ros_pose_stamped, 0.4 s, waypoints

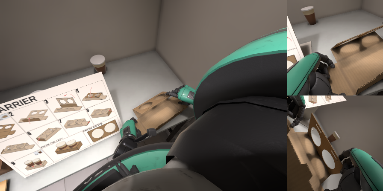R 248 -374 74, 54 -4 -84, 74 49 46, 48, tips 15 4 123, 15 89 124, 6 44 74, -10 40 66, -21 39 59. L 234 -152 15, -7 -45 -89, -99 13 1, 46, tips 15 -5 123, 15 -89 124, 6 -43 75, -10 -40 66, -21 -39 60. Base. Head -36 54. Camera 77 -42 593, 44 -35 -83, -59 -81 3
right_pose: {position: {x: 0.2482, y: -0.3745, z: 0.0736}, orientation: {x: 0.488, y: 0.825, z: 0.129, w: 0.254}}
right_gripper: {position: 0.0475}
right_thumb: {thumb_x: 0.0153, thumb_y: 0.0039, thumb_z: 0.1234}
right_index: {index_x: 0.0152, index_y: 0.0891, index_z: 0.1241}
right_middle: {middle_x: 0.0064, middle_y: 0.0438, middle_z: 0.0745}
right_ring: {ring_x: -0.0102, ring_y: 0.0400, ring_z: 0.0658}
right_little: {little_x: -0.0214, little_y: 0.0389, little_z: 0.0593}
left_pose: {position: {x: 0.2343, y: -0.1519, z: 0.0153}, orientation: {x: 0.644, y: -0.729, z: 0.149, w: 0.178}}
left_gripper: {position: 0.0460}
left_thumb: {thumb_x: 0.0146, thumb_y: -0.0050, thumb_z: 0.1233}
left_index: {index_x: 0.0151, index_y: -0.0887, index_z: 0.1239}
left_middle: {middle_x: 0.0061, middle_y: -0.0434, middle_z: 0.0745}
left_ring: {ring_x: -0.0098, ring_y: -0.0404, ring_z: 0.0664}
left_little: {little_x: -0.0215, little_y: -0.0389, little_z: 0.0599}
base: {forward: 0.0000, left: 0.0000, turn_left: 0.000}
head: {pan: -0.628, tilt: 0.943}

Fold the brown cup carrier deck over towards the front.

right_pose: {position: {x: 0.2105, y: -0.3820, z: 0.0571}, orientation: {x: 0.499, y: 0.829, z: 0.092, w: 0.235}}
right_gripper: {position: 0.0463}
right_thumb: {thumb_x: 0.0153, thumb_y: 0.0048, thumb_z: 0.1225}
right_index: {index_x: 0.0154, index_y: 0.0874, index_z: 0.1242}
right_middle: {middle_x: 0.0064, middle_y: 0.0435, middle_z: 0.0748}
right_ring: {ring_x: -0.0103, ring_y: 0.0402, ring_z: 0.0653}
right_little: {little_x: -0.0209, little_y: 0.0390, little_z: 0.0592}
left_pose: {position: {x: 0.2339, y: -0.1507, z: 0.0037}, orientation: {x: 0.645, y: -0.730, z: 0.138, w: 0.179}}
left_gripper: {position: 0.0521}
left_thumb: {thumb_x: 0.0127, thumb_y: -0.0031, thumb_z: 0.1233}
left_index: {index_x: 0.0126, index_y: -0.0975, index_z: 0.1231}
left_middle: {middle_x: 0.0061, middle_y: -0.0437, middle_z: 0.0746}
left_ring: {ring_x: -0.0101, ring_y: -0.0404, ring_z: 0.0660}
left_little: {little_x: -0.0211, little_y: -0.0389, little_z: 0.0599}
base: {forward: 0.0000, left: -0.0004, turn_left: 0.000}
